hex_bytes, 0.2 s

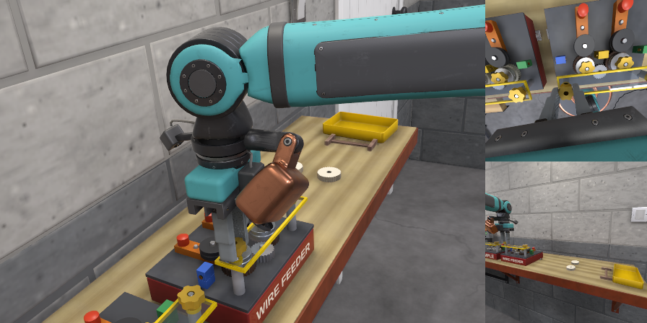R -43 339 483, 0 100 0, 42 0 91, 26. Camera 1350, -4 42 91, 100 9 0

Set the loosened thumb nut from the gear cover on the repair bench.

8007FC768800800800FFF
